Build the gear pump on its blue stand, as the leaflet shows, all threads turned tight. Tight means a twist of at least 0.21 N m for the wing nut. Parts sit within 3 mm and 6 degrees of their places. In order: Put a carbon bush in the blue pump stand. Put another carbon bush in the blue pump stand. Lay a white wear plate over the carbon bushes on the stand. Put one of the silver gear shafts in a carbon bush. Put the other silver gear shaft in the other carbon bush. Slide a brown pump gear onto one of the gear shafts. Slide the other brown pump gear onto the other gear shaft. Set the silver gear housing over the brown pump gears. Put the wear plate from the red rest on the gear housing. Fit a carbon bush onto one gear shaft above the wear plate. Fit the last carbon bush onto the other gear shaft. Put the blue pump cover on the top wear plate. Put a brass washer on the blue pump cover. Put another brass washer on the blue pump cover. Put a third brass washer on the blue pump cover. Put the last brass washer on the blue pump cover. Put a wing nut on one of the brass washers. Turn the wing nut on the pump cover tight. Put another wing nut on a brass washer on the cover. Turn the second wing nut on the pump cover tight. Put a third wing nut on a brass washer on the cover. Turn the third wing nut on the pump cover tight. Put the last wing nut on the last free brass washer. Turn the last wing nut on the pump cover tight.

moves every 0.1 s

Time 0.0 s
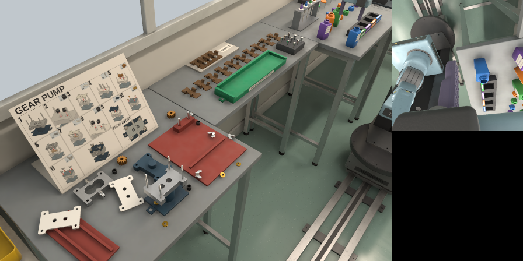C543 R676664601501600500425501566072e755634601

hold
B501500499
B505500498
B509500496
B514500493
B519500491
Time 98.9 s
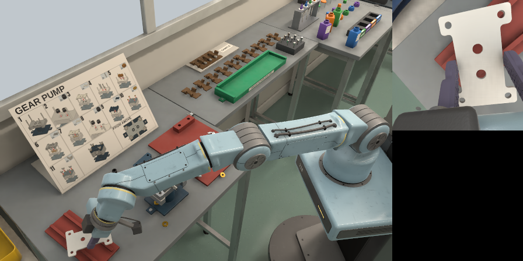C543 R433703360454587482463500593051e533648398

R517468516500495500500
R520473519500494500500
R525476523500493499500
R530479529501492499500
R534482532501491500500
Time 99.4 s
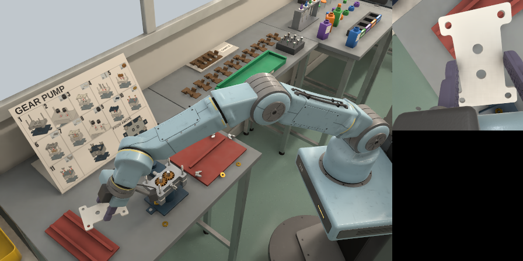C543 R446689371457587476452500588051e542619408

R536486533500490500500
R537489535500489499500
R538490535500489499500
R538490535500490499500
R538490536500489500500
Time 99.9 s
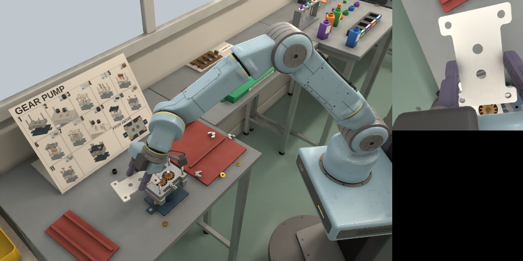C543 R467682389462587468436500576051e554598429

R537495535500489500500
R535502534500490499500
R526510526500493499500
R514517515500496499500
R505515505
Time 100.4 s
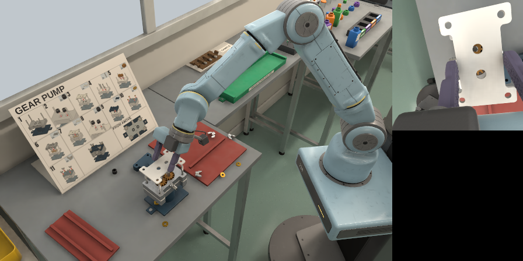C543 R483684404468587463425500566051e562592445

R501506501500499500500
hold
hold
R499502500
R500503500
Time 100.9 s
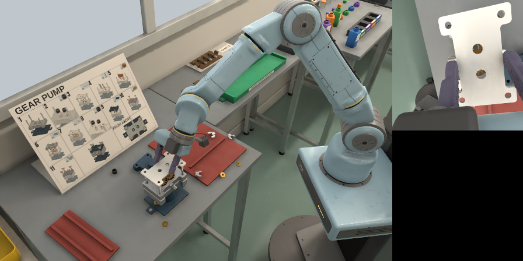C543 R483686404468587462424500565051e561592446

R500504500
R500504500
R500505500
R500507500
R500512500
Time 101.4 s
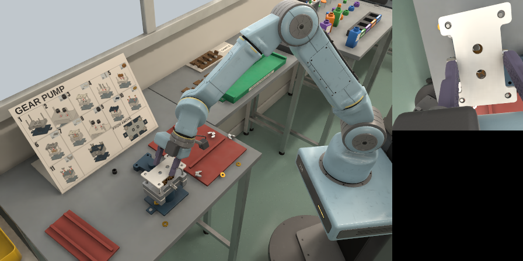C543 R483688404468587462424500565051e560593447

R500515500
R500516500
R500515500
R500512500
R500507500
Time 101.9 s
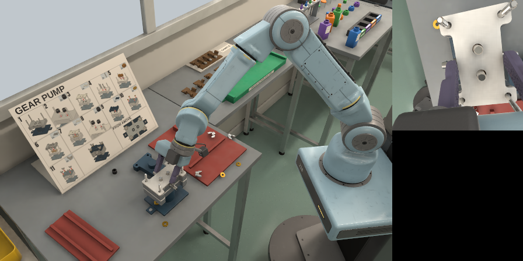C543 R483696404468587462424500565051e556597448

hold
R500501500
hold
hold
R500501501500500500510
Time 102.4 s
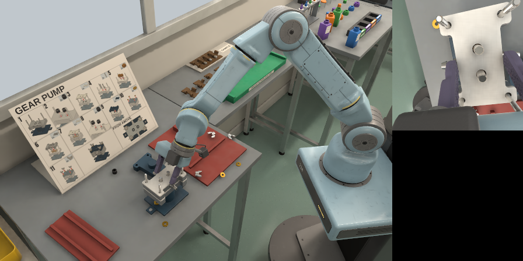C543 R483697404468587463424500565051e556597448

R500501501500500500507
hold
R499501500
R500499500
R501495499
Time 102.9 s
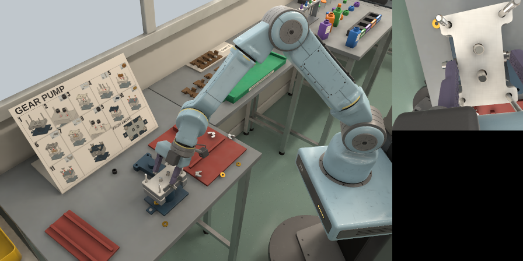C543 R483697404468587463424500565058e556597448

R496488501500502499500e505494493
R486480506501504498500e505493488
R474483512502507497467e498500485
R464497518503511496500
R458509521504513495500
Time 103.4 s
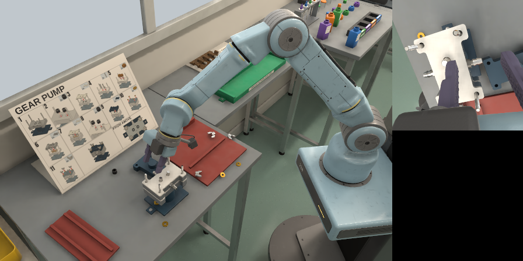C543 R471692411469590470434502575042e554598442

R456513522504513495500
R458514522504513495500
R458515522504513495500
R459516521503513495500
R461516520503512495500
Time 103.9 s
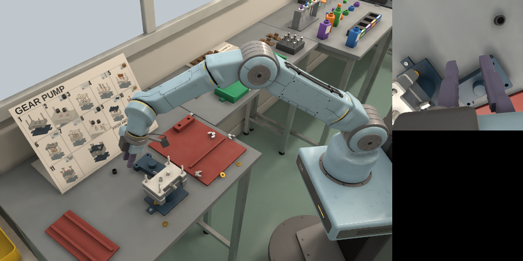C543 R448700423473595483454502589025e539616435

R464516518503511496500
R469519515503509497500
R473523513503508497500
R481523509502506498500
R489520505501503500500
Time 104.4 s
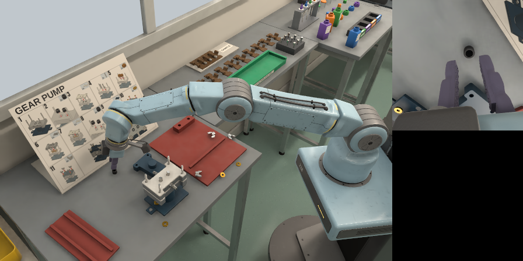C543 R434711430477597492467500594025e527643434

R496512503
R499505501500501500500
hold
hold
R500506500
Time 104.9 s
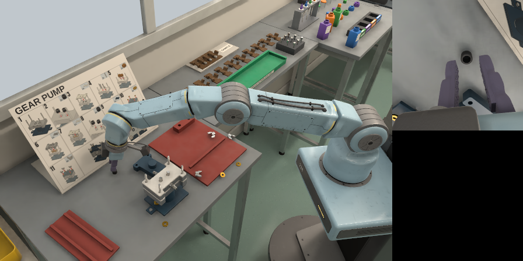C543 R434714430477597492468500595025e526647434

R500513500500501500500
R500516500
R499513500
R499508501
R499504502
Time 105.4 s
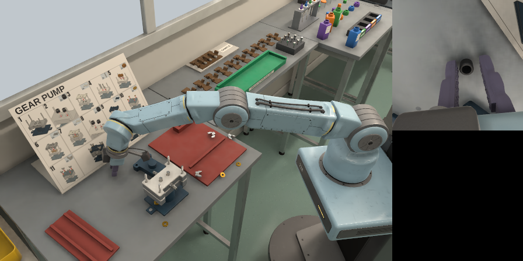C543 R434720431477597492469500595025e525650434

R500501501
hold
hold
R500500500500500500475
hold
hold
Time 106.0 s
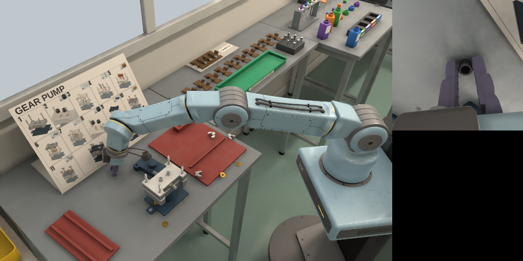C543 R434720431477597492469500595015e525650434

hold
hold
hold
hold
hold
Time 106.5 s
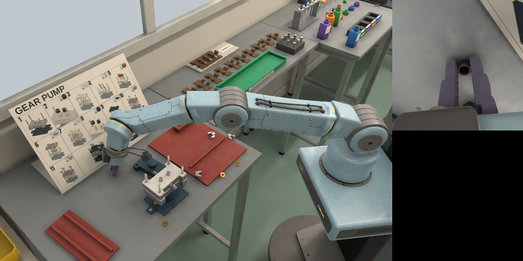C543 R434720431477597492469500595014e525650434

R501489499
R503477498
R511464493
R520459488
R529458483
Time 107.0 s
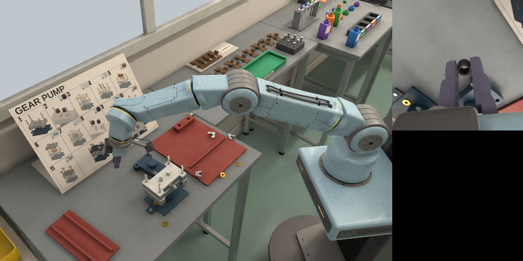C543 R440704427476597492469500595014e529635432

R534465480500499500500
R538469476
R540472475
R541475475
R542477474500499499500
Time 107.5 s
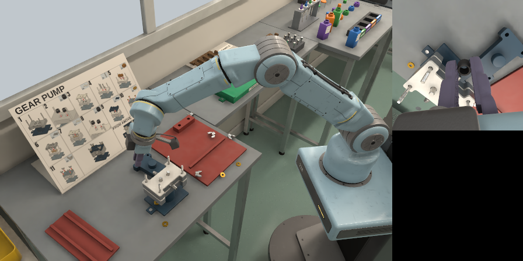C543 R461688414476597492468500595014e546607425

R542482474
R540490475500499499500
R528503482
R515513491
R505512497
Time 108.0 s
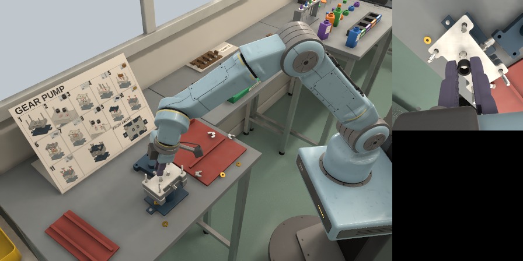C543 R476688404477597492467500594014e558596419

hold
R500500499
hold
R499501500
R499504501
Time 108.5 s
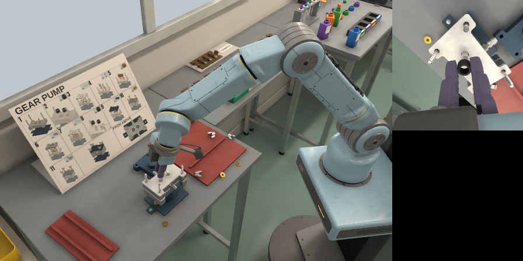C543 R476688404477597492467500594014e557597419

R499507501
R500508500
R500507500
R499506500
R500506500
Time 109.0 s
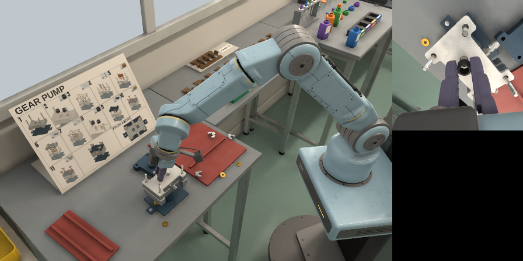C543 R475692404477597492467500594014e556598419

R500505500
R500505500
R500505500
R500505500
R500505500
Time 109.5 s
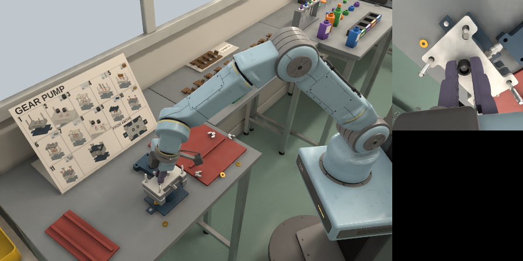C543 R475695404477597492467500594014e555599419

R500505500
R501503500
hold
R500501500
hold
hold
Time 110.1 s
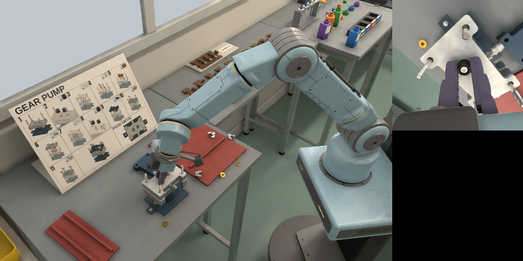C543 R476696404477597492467500594014e554600419

R500501500500500500510
R500501500500500500508
hold
hold
R499499499
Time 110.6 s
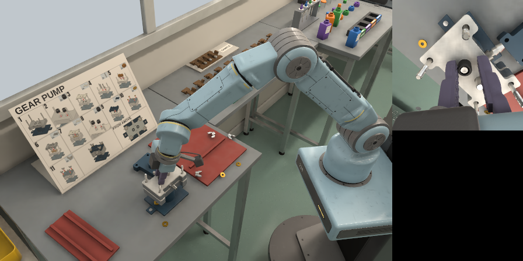C543 R476696404477597492467500594022e554600419

R500495499
R501489499
R500476502
R498467508500499501503
R495472525499496501500
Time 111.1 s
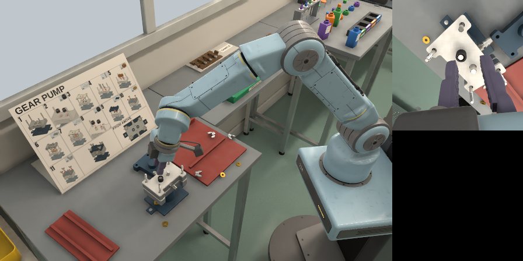C543 R475685406476597492466500594025e558596420

R491482541498494502500
R489490551498493502500
R490492551498492502500
R490493550498492502500
R489494551499493503500
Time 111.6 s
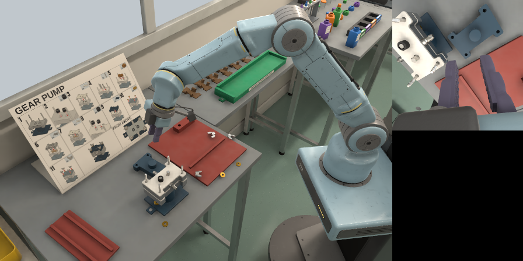C543 R470680433474595484453502588025e557595439

R489494551499493503500
R489493551498493502500
R490494552498493502500
R490494550498493502500
R490494550498492502500
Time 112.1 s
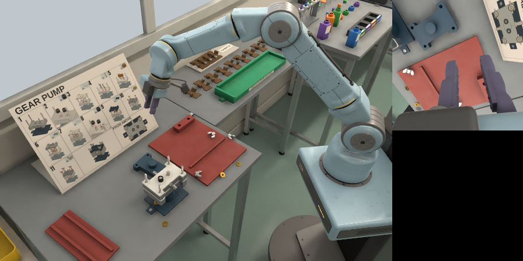C543 R465676461473594478441502581025e555600457

R489494551499492503500
R490493551499493503500
R490493550498493502500
R489494550498493502500
R490495550498493503500
